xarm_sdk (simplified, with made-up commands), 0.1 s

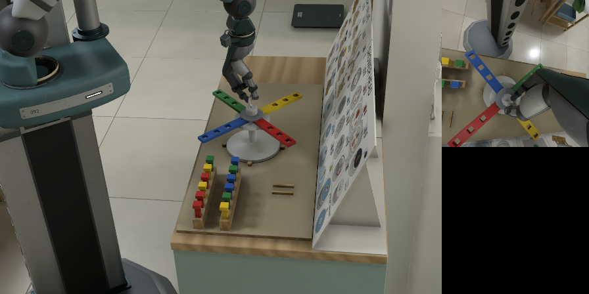R 185 474 161, 57 20 -80, -75 -27 -60, 6, tips 15 32 125, 16 62 125, 7 44 74. Base. Camera 1473 -173 1061, -74 32 -59, 44 90 -6
arm.set_servo_cartesian([184.7, 474.1, 161.3, -143.0, 0.0, -70.6])
arm.set_gripper_position(54)
arm.move_thumb(14.9, 31.7, 124.7)
arm.move_index(15.6, 61.6, 125.2)
arm.move_middle(6.6, 44.0, 74.4)
base.move(0.0, 0.0, 0.0)

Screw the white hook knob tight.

arm.set_servo_cartesian([184.6, 476.0, 160.1, -143.0, -0.5, -95.6])
arm.set_gripper_position(51)
arm.move_thumb(15.0, 31.4, 124.1)
arm.move_index(14.8, 61.5, 125.6)
arm.move_middle(6.6, 43.9, 74.5)
